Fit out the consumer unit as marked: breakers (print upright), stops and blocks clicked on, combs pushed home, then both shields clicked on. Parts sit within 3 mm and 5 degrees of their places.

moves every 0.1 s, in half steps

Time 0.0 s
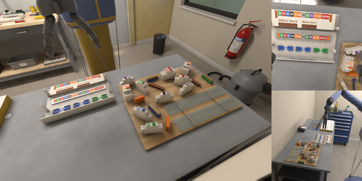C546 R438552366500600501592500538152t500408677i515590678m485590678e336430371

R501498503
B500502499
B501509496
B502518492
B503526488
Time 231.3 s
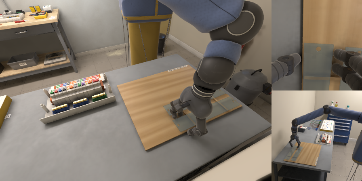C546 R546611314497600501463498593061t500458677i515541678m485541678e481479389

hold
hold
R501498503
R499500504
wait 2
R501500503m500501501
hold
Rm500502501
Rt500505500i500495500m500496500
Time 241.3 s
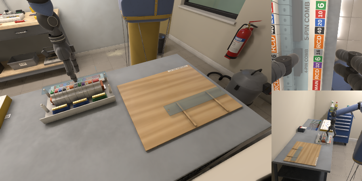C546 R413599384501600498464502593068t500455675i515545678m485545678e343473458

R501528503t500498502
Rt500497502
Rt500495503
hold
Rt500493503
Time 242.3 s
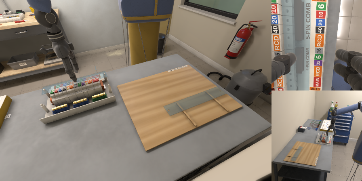C546 R414594384501600498465502594075t500448678i515545678m485545678e343472459

R562430498503518502500t500503499e527468463
R597454493502530501500t500505498e550470433
R617478487502540501500e560476418
R625492483503544499500e565488414
R624498485501548498500e573496414
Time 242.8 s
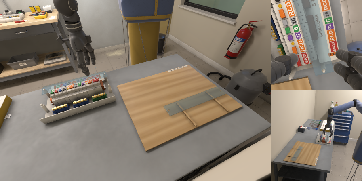C546 R441586380500600500497500600070t500453676i515545678m485545678e356464441

R623498486499554497500e574500419
R622496488499558497500e575498425
R622496488499560497500
R623496486498562499500
R623496486499564497500
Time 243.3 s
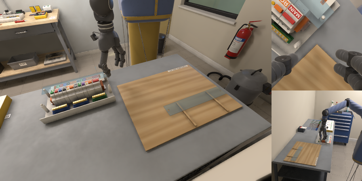C546 R474586376500600499551500586070t500453676i515545678m485545678e379464419

R623498486499566497500e596486437
R623498486499568497500e605474441
R624496485499570497500e603492444
R623498486501570498500e595514448
R622498488499570497500e602512453
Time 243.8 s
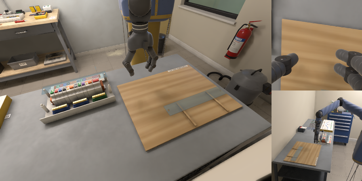C546 R507586371501600500592499538070t500453676i515545678m485545678e407461403

R622498488499572497500e609492460
R623496486499570497500e608496465
R624496487499568497500e602518467
R622498488499568497500e603518473
R621498485499568497500e614494481
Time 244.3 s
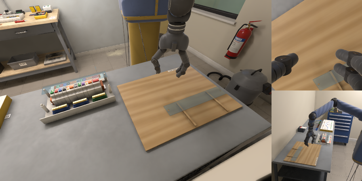C546 R540586367501600500597499474070t500453676i515545678m485545678e437462393

R623496486499564497500e612504484
R624496487499562497500e607524485
R623498486499560497500e615508493
R623498486499556497500e618500500
R623498486499552497500e614518502
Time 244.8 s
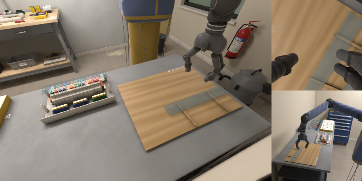C546 R573586363502600500568498427070t500453676i515545678m485545678e469462391

R622500488499548497500e613536504
R620504487498544499500e614540510
R614512488498538499500e615540515
R585536492498528499500
R549554495498516499500
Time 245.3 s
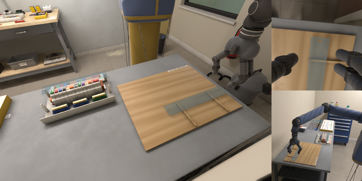C546 R601591359502600500539499408070t500453676i515545678m485545678e499471393

R518554498
R503538499
R496518502498500499500
R498504503
hold
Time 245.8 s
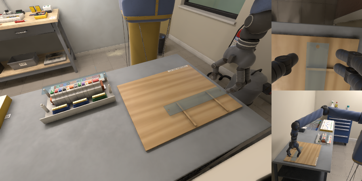C546 R602599359502600499538499407070t500453676i515545678m485545678e502478393

hold
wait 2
R499498502
R497498501
hold
hold
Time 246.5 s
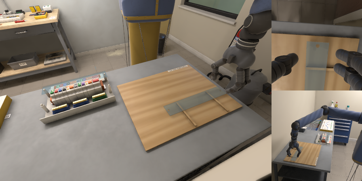C546 R602599359503600499538498407070t500453676i515545678m485545678e501478393

hold
R499508502t500502500i500498500m500498500
R497520498498502499500t500510499i500492499m500492499
R495532497t500504500i500497500m500497500
R495536497t500513498i500490499m500490499e503522499
R497536501t500497501i500502501m500502501
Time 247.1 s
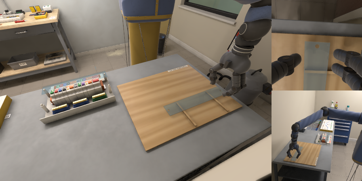C546 R601605358503600499537498407058t500460676i515540678m485540678e501482393

R501528503
R501522503t500493501
R501518503
hold
hold
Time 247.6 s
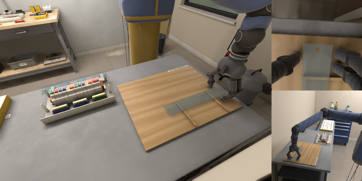C546 R601611358503600499537498407063t500457676i515542678m485542679e502486393

hold
R502504501t500503501i500496500m500496500
Rt500504501i500495500m500494500
Rt500505500
Rt500505500i500494500m500494500
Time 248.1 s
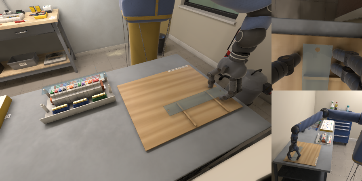C546 R601611358502600500537499407058t500458677i515538678m485538679e503486393

Rt500505500i500494500m500494500
Rt500505500i500494500m500494500
Rt500501500i500499500m500499500
Rt500512497i500491497m500491497
Rt500526492i500481494m500481494
Rt500537487i500473491m500472491
Rm500474492
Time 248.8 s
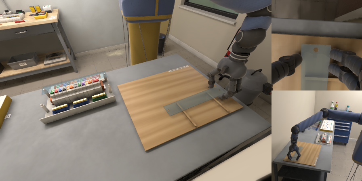C546 R601611358502600500537499407050t500461676i515533678m485533678e503486393

Ri500473492m500473492
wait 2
R501496503497500501500
R501486503495500504500
R501468503494500506500
R502452504494500508500
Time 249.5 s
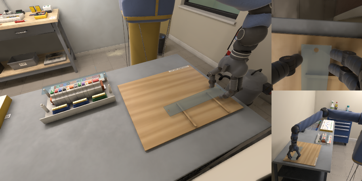C546 R601608357500600497537497407049t500462676i515533678m485534678e504484394

R502438504e514462507
R499426504e504454505
R483412503e483446500
R466408504e463442497
R430432501499500502500e430454489
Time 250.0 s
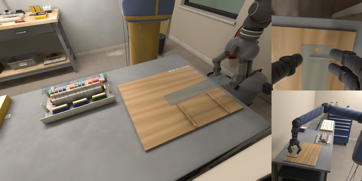C546 R597588358498600495537496407049t500462676i515533678m485534678e500469394

R400466502e410456487
R381488501e396454490
R377494504e395466492
R378498505e394484493
R381498504e394492496
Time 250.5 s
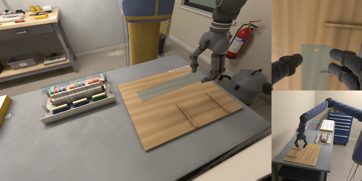C546 R567584358498600495537496407049t500462676i515533678m485534678e471459391

R381498504e393492500
R383498505e397492505
R384498504e397496510
R384498504e396496514
R384498504e400492519
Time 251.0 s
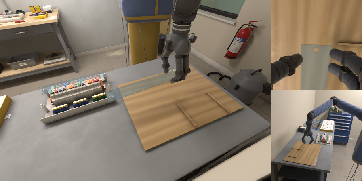C546 R535584359499600495537496407049t500462676i515533678m485534678e440456394

R384496504e399494524
R384496504m500472490e400498527
R381498504e402500530
R384498504e402502535
R384496504e405498540
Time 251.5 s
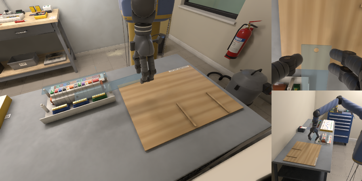C546 R502584360499600495537496407049t500462676i515533678m485534678e411455402

R384496504e408496544
R384496504e408502547
R381496504e412506549
R386498505
R403506504e425528543
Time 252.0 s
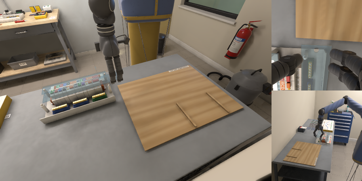C546 R470584360499600495537496407049t500462676i515533678m485534678e386455416

R425516505e445532531
R456524501
R480524501
R496514502
hold
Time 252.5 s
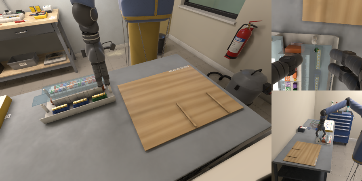C546 R458590361498600495537496407049t500462676i515533678m485534678e378461421

hold
hold
R502496501499500502500
R503504502
R506516506
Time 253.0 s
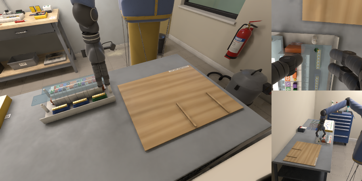C546 R458590361498600495537496407049t500462676i515533678m485534678e378461421

R506526506497502501500
R504528505
R502522504
R499516504e503512495
R499510504e501504498
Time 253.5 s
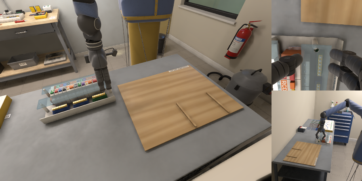C546 R458598362498600494536496407049t500462676i515533678m485534678e378465419

R502506504
R502506504
R502508504
R501508503
R502506501
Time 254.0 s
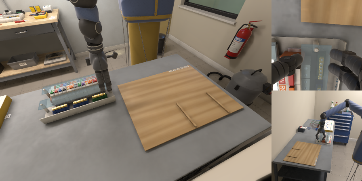C546 R458601362498600494537495407049t500462676i515533678m485534678e378466419

R502502501
hold
hold
R501496503500500500500t500518496i500486497m500485496
Rt500499500i500499500m500499500
Rt500499500i500501500m500501500
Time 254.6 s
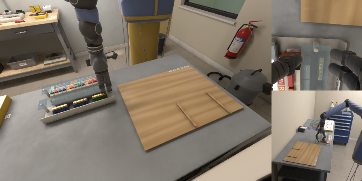C546 R458601362498600495537496407052t500460676i515534678m485535678e378467419

R501494503t500498500i500503500m500503500
R502480504t500497500i500504500m500503500
R500464500t500492500i500510500m500510500
R488452489500500500500i500510500
R472452474503500499500t500496501i500507500e488478514
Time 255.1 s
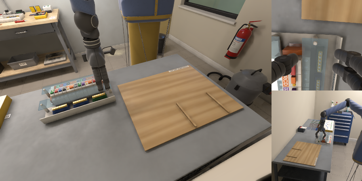C546 R456594360498600495537496407069t500453676i515544678m485544679e377464421

R448470453e489486512
R427488436504500498500e489502509
R417498430506500499500e488512507
R421500432506500499500e498510499
R438508446
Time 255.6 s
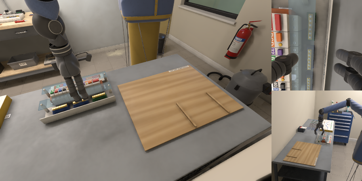C546 R436592343500600500537500407070t500453677i515545678m485546678e374463423

R456514461
R477520480499500502500
R492522494
R499520502
R502516501500500500500
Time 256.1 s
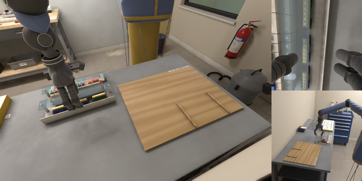C546 R431598339500600500537500407070t500453677i515545678m485546678e375467422

R503514502
R503520502
R503526502
R501530503
R501530503t500501501
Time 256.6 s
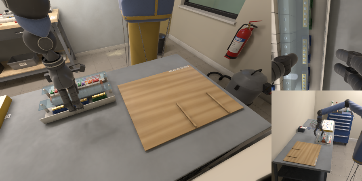C546 R432599338499600503537503407071t500452676i515545678m485546678e378468419

Re488512507
Rt500502502
R501526506
R501522506
R501504506t500503502
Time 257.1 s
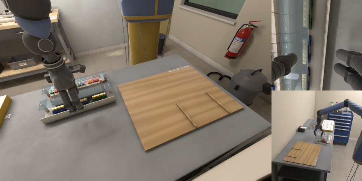C546 R432599338498600505537505407071t500452676i515545678m485546678e380466418

R500482507t500503502
R501454506
R501432506t500501500
R503448507t500499499
hold
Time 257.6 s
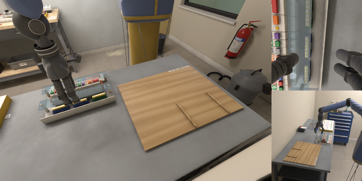C546 R431589339500600500537500407069t500454677i515545678m485546678e374462423

R504496501
hold
hold
hold
R504496505
